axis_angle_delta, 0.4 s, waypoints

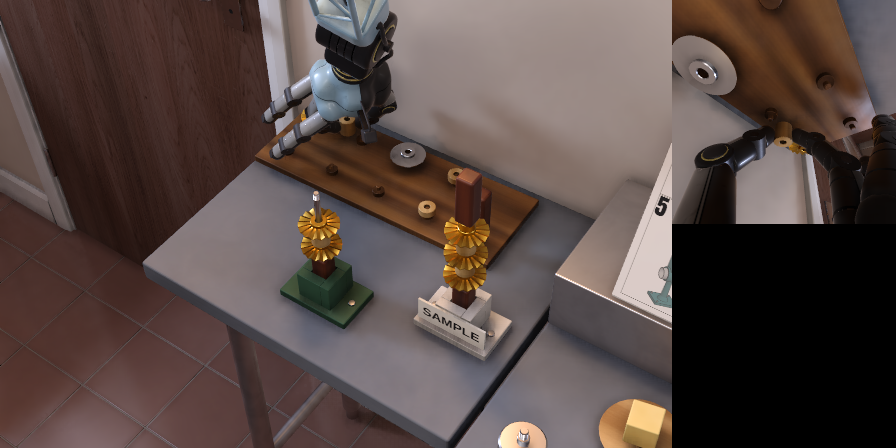R 781 -54 907, 23 33 -91, -82 57 0, 19, tips 0 -23 176, 30 115 164, 0 19 178, -30 116 164. Camera -74 -903 1952, 48 50 -73, 68 -73 -6

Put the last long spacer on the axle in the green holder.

position: -4.7 -3.5 5.3; rotation: -0.02 -0.01 -1.00 6.8; gripper: 0.4; thumb: 0.0 0.8 -0.3; index: 0.0 -1.2 0.8; middle: 0.0 -1.2 -0.4; ring: 0.0 -1.3 0.8
